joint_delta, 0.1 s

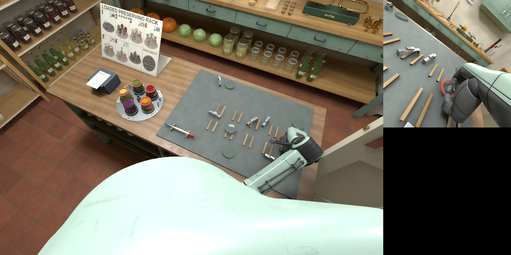R joints 74 14 97 16 -77 -26, 303 -530 22, 1 -2 -100, 68 -74 2, 0, tips 22 45 129, 25 66 132, 8 53 78, -13 50 70. Torso joints 653. Head -17 60. Camera 93 -20 796, 48 -14 -87, -29 -96 0

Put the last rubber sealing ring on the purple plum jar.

R461472551491469513500t500504498i501496498m500500502r500500501
